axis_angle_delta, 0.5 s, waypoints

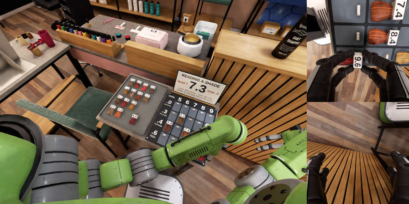R 357 -504 75, 0 0 -100, 0 100 0, 126, tips 18 -74 147, 18 74 147, -18 74 147, -18 -74 147. L 300 -193 43, 0 1 -100, 97 -26 0, 14, tips 19 15 146, 18 -15 147, -18 -15 146, -18 14 146. Base. Head 10 56. Camera 102 10 688, 54 10 -83, 18 -98 0

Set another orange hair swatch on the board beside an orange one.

right position: 0.0 0.0 0.0; rotation: -0.34 -0.94 -0.05 0.1
left position: -0.2 0.0 -0.6; rotation: -0.29 0.84 0.46 2.2; gripper: 0.0; thumb: 0.0 0.0 0.0; index: 0.0 0.2 -0.1; middle: 0.0 0.2 -0.1; ring: 0.0 -0.3 -0.1
base: 0.0 0.0 0.0
